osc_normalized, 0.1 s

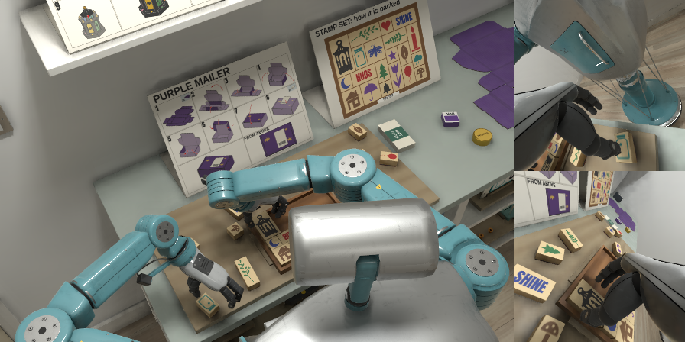R 526 -11 72, 0 0 -100, 14 -99 0, 56, tips 15 11 124, 21 82 126, 4 82 125. L 355 180 101, 0 0 -100, 64 77 0, 66, tips 16 -6 125, 21 -87 125, 4 -87 126. Base. Camera -226 267 1182, 61 -22 -76, -39 -92 -5

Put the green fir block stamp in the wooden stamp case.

[0.123, -0.012, 0.009, 0.006, 0.003, 0.145, -0.18, 0.000, 0.000, 0.000, 0.000, 0.000, 0.000, 0.000, 0.000, 0.000, 0.000, 0.000, 0.000, 0.000, 0.000, 0.000, -0.37, 0.000, 0.000, 0.000, 0.000, 0.000, 0.000, 0.000, 0.000, 0.000, 0.000, 0.000, 0.000]
